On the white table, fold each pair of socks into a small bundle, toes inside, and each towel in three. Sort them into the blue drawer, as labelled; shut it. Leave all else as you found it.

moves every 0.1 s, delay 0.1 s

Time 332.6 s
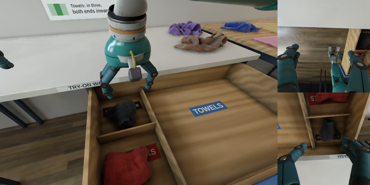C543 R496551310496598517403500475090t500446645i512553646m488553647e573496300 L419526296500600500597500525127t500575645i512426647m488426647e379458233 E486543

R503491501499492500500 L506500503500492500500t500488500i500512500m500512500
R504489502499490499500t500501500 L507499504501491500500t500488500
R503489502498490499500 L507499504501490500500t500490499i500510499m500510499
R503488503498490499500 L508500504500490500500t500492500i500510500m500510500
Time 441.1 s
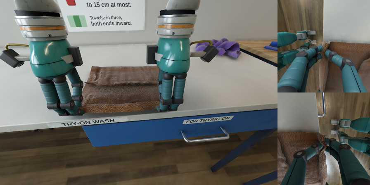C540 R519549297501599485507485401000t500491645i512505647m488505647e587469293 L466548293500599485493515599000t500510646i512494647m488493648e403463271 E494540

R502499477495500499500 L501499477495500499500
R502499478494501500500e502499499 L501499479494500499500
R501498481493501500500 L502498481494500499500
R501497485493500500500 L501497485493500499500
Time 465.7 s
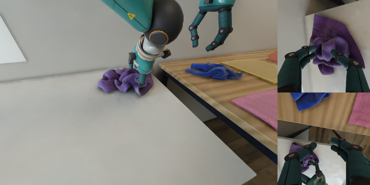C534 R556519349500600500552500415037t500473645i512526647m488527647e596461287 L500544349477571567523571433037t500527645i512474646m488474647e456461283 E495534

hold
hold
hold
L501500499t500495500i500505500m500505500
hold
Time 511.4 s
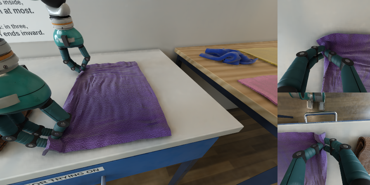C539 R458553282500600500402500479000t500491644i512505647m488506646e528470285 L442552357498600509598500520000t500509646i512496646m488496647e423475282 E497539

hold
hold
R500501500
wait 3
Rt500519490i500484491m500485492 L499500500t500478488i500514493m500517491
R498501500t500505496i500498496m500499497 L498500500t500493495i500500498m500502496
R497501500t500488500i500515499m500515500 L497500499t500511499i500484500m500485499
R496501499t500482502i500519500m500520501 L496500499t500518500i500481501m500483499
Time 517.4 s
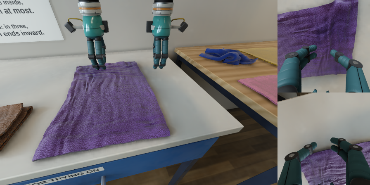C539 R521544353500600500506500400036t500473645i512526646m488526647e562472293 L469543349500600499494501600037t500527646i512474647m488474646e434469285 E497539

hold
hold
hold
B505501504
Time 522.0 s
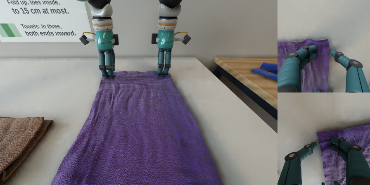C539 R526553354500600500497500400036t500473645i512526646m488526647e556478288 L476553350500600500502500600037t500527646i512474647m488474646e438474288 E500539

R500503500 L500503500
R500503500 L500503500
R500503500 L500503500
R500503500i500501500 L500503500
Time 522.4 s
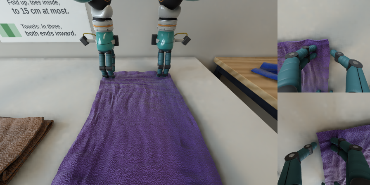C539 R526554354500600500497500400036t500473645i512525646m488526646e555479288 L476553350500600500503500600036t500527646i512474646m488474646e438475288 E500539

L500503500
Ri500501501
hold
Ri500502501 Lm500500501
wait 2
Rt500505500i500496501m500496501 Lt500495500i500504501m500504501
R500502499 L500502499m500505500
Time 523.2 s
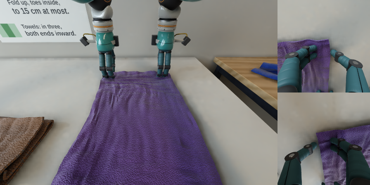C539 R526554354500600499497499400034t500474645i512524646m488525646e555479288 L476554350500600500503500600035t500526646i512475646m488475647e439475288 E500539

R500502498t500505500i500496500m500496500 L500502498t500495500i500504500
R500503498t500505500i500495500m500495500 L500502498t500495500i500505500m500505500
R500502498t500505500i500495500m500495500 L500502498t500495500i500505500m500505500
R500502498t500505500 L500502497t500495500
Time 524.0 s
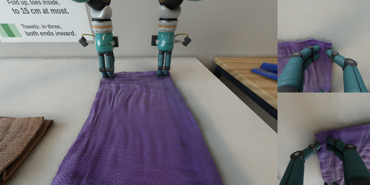C539 R525554352500600500497500400011t500486645i512514646m488515646e561478289 L476553347500600500503500600013t500515646i512485647m488485646e435474288 E500539

R500502497t500505500i500496500m500496500 L499503497t500494499i500505500m500504500
R500503497t500505500i500496501m500496501 L499503497t500494500i500505500m500505500
R500503497t500505500i500496501m500497501 Lt500494500i500505500m500505500
Rt500506500i500496501m500496501 L500503499i500504500m500504500
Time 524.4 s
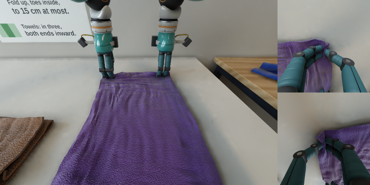C539 R525554350500600500497500400003t500490646i512510647m488510646e563478289 L476553346500600500503500600003t500510646i512491647m488490647e433473288 E500539

Rt500507499i500495500m500495500 Lt500495499i500505500m500505500
R501504500500500500500t500502499i500494500m500495500 Lt500498499i500505500m500506500
Ri500498499m500494499 Li500506500
R501504500t500509496i500494498m500495498 L499503500i500506499m500501499
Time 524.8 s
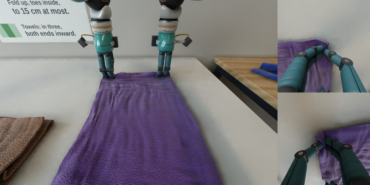C539 R525554350500600500497500400002t500489647i512508648m488508647e563478289 L476553346500600500503500600001t500511647i512494647m488492648e433473288 E500539

Rt500520491i500488494m500489495 Lt500495498i500502499m500503499
R501503501t500528485i500482491m500483491 Lt500486494i500508496m500509496
Rt500529484i500480490m500481491 Lt500477489i500514493m500517493
Rm500482491 Lt500472484i500519490m500521490
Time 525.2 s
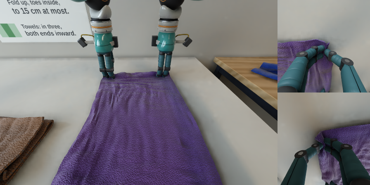C539 R525554350500600500497500400000t500492646i512507647m488507646e563478289 L476553346500600500503500600000t500509647i512495647m488493647e433473288 E500539

Rt500527484
Lm500520490
hold
R501500500 L499500500
R501496499499500500500 L499496500498500501500
R501492498497500500500m500482491 L499492499
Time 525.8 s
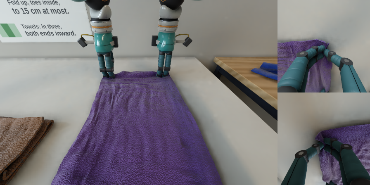C539 R526554350500600500497500400000t500492646i512507647m488507646e564477289 L476553346500600500503500600000t500508646i512496646m488494647e433473288 E500539

R501489498497499500500 L500489498498499500500
R500488496497499500500 L500487497497499500500
R501487495496499500500 L500487497496499500500
R501486494 L500487496497499500500
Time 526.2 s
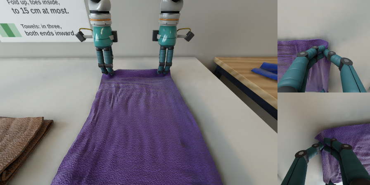C539 R526549349500600495498495400000t500493646i512507647m488507646e564475289 L476548345500600496502504600000t500507646i512496646m488494647e434470288 E500539

R501486493500499500500 L500487494500499500500
R501487490502499499500 L500486492
R501488489502500499500 L500487491502499500500
R501489489502500500500 L500489491502499500500
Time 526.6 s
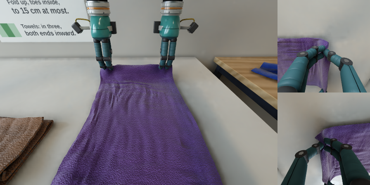C539 R526542345501600496500496400000t500493646i512507647m488507646e571470289 L476542342500600496501504600000t500507646i512496646m488494647e429465288 E500539

R501491490502499500500 L500491491502500500500
R501493491502499500500 L500493492502500500500
R501494491 L500494492502499500500
R500496493501500500500 L500496494
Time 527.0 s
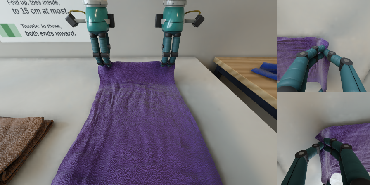C539 R526538341500600499501499400000t500493646i512507647m488507646e577468288 L476538338500600499500501600000t500507646i512496646m488494647e424461287 E500539

R500498497e503495499
hold
hold
hold
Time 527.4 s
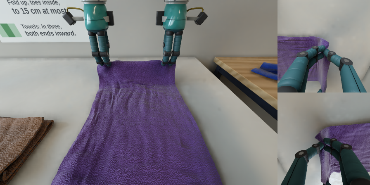C539 R526537340500600500501500400000t500493646i512507647m488507646e578466288 L476537337500600500499500600000t500507646i512496646m488494647e423461286 E500539

hold
B499500500
L500500500 B491500500
B477500500
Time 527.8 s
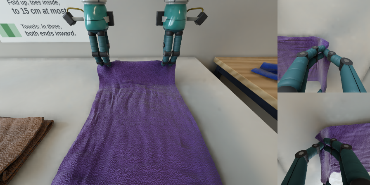C539 R526538340500600499501499400000t500493646i512507647m488507646e578466288 L476537337500600499499501600000t500507646i512496646m488494647e423461286 E500539

B462500500
B450500500
R500498496 B445500501
B448500501
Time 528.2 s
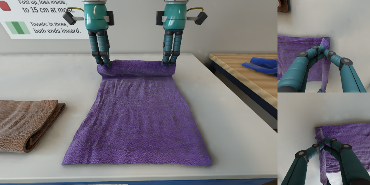C539 R526537340500600500501500400000t500493646i512507647m488507646e578466289 L476537337500600500499500600000t500507646i512496646m488494647e424461287 E500539

B457500500
B470500500
B486500500
hold
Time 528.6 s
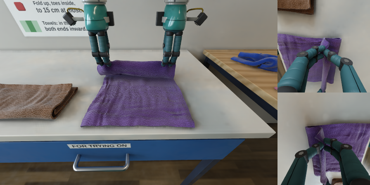C539 R526537340500600500501500400000t500493646i512507647m488507646e578467289 L476537337500600500499500600000t500507646i512496646m488494647e423461288 E500539

hold
hold
hold
hold
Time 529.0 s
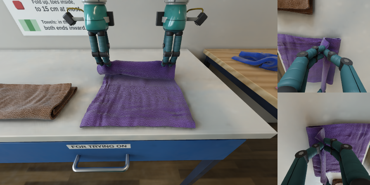C539 R526537340500600500501500400000t500493646i512507647m488507646e578466288 L476537337500600500499500600000t500507646i512496646m488494647e423461287 E500539

hold
hold
hold
hold
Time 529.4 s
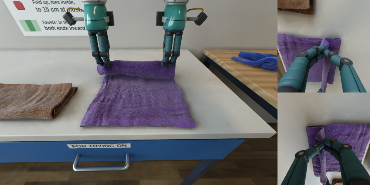C539 R526538340500600500501500400000t500493646i512507647m488507646e578466288 L476537337500600500499500600000t500507646i512496646m488494647e423461286 E500539

R501501499503500500500 L500501499503500500500
R501503499506500500500 L501503499506500500500
R501505499508500500500 L501504498508500500500
R501505498509500500500 L501505498509500500500
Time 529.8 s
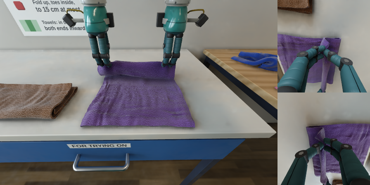C539 R526539340500600507501507400000t500493646i512507647m488507646e581466287 L476538337500600507499493600000t500507646i512496646m488494647e421460286 E500539

R502506497510500500500 L501506498511500500500
R502508497512501500500 L501507497512500500500
R501508497513501500500 L501507496512500500500
R501508496513500500500 L500508496513500500500
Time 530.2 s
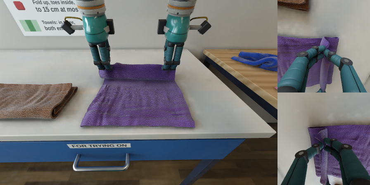C539 R527542339501597525500525403000t500493646i512507647m488507646e587466286 L477541336500597524499476597000t500507646i512497646m488495647e417459284 E500539

R501509496513500500500 L501510496514500500500
R501510496514500500500 L501510496514500500500
R501510496513500500500 L501509496513500500500
R501509496512500501500 L500509495512500500500
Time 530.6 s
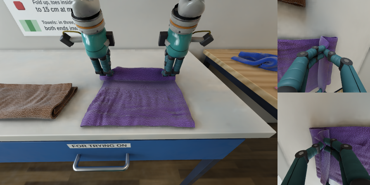C539 R527546337500590543501543410000t500493646i512507647m488507646e591468284 L477545335500590543499457590000t500507646i512497646m488495647e414461283 E500539

R501508497511500500500 L500509496510500500500
R500508497510500500500 L500508497509500500500e500506500
R500507498508500500500 L500507497509500500500
R500506497507500500500 L501505497508500500500
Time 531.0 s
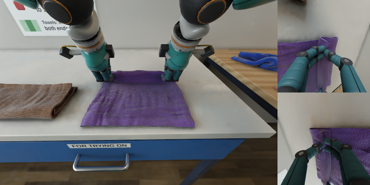C539 R528549336500583556500556417000t500493646i512506647m488506646e593472283 L477548334500583556499444583000t500507646i512497646m488495647e413464283 E500539

R500503498
L500502500
hold
R500501500500500500500
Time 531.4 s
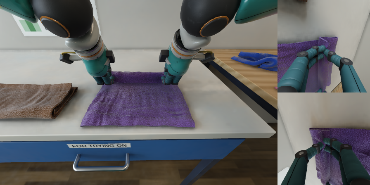C539 R528550336500581559501559419000t500493646i512506647m488506646e593474283 L477549333500581559499441581000t500507646i512497646m488495647e413466283 E500539

hold
hold
R500500499 L500499498
R500500497499500500500 L500500496499500500500
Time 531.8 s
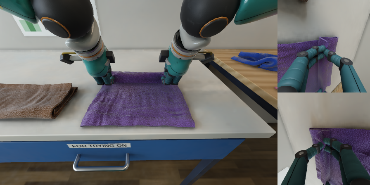C539 R527550335500581559501559419000t500493646i512506647m488506646e593474283 L477549333500581559499441581000t500507646i512497646m488495647e413465283 E500539

R501501495498500500500 L500500495498500500500
R501501494497500500500 L501500494497501500500
R500501494497500500500 L501500494497501500500
R500500494497500500500 L500501494497500500500
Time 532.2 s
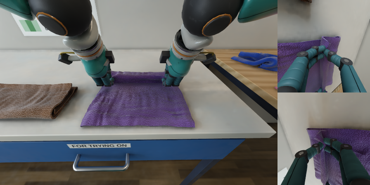C539 R528550333500583556501556417000t500493646i512506647m488506646e594473283 L477549331500583556500444583000t500507646i512497646m488495647e413465283 E500539

R500500495497500500500 L500501495497500500500
R500500496 L500500496
L500500497499500500500
L500500499
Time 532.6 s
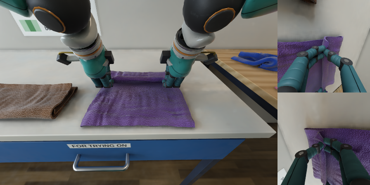C539 R528550331500584554501554416000t500493646i512506647m488506646e594473283 L477549329500585553500447585000t500507646i512497646m488495647e412464283 E500539

hold
hold
R500501498498500500500t500526485i500482491 L500500499498500500500t500476485m500518490
R500501497495500500500t500516490i500490494m500491495 L501500497496500500500t500485491i500508495m500509494
R500500496494500500500t500496497i500507499m500507499e499493501 L500500496495500500500t500504497i500491499m500492499
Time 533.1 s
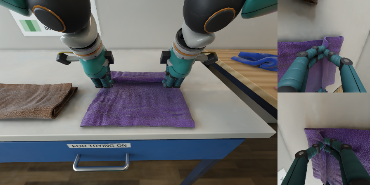C539 R528550331500586552501552414000t500493646i512506647m488506646e594472283 L477549328500586552500448586000t500507646i512497646m488495646e413464283 E500539

R500500496495500500500t500482499i500518500m500518500e499493501 L500501496494500500500t500518499i500481500m500481500
R500501495494500500500t500479500i500520501m500520501 L500501496494500500500t500521500i500478501m500479501
R501501494493500500500t500482501m500517501 L501501495494500500500i500482501m500483501
R500500494493500500500t500493500i500507500m500507500 L500500495493500500500t500508501i500491501m500492501
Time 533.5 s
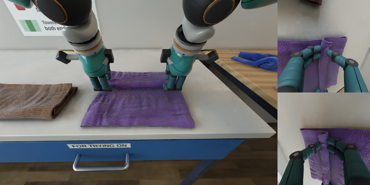C539 R528551328500590543501543410033t500474645i512524647m488524646e594470283 L478550326500590543500457590033t500526645i512477646m488476646e413463283 E500539

R500500494493500500500m500502500 L500500494492499500500t500502500m500498500
R500501493492500500500 L500501493492499500500
R500500492492500500500 L500501492493500500500t500499500e503495501
R500500491492500500500 L500501491493500500500
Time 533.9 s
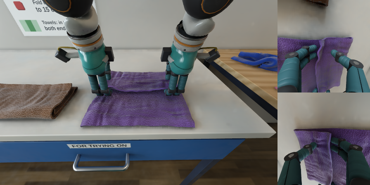C539 R528551325500594533500533406037t500472645i512526646m488526646e593469283 L478550323500594534499466594037t500528645i512474647m488474647e413461283 E500539

R501501490493500500500 L500501490492500500500
R501501490493500500500 L500501489492500500500
R501501489492500500500 L499500489493500500500
R500500489492500500500 L499500490493500500500
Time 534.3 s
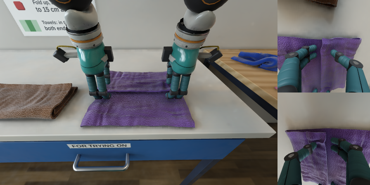C539 R528551321500597523500523403037t500472645i512526646m488526646e594469283 L478550318500597523499477597037t500527645i512474647m488474647e413461283 E500539

R500500490493500500500 L499500490493500500500
R500500490495500500500 L500500490494500500500
R501500490496500500500 L500500491495500500500
R501500491496500500500 L499500491496500500500
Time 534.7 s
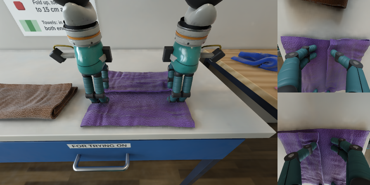C539 R528551315500599513500513401037t500472645i512526646m488526646e594469283 L477550313500599513499487599037t500527645i512474647m488474647e413461283 E500539

R500500492496499500500 L499500492497500500500
R500500492497500500500 L500500492497500500500
R500499493498500500500 L500500493497500500500
R500499494498500500500 L499500493498500500500
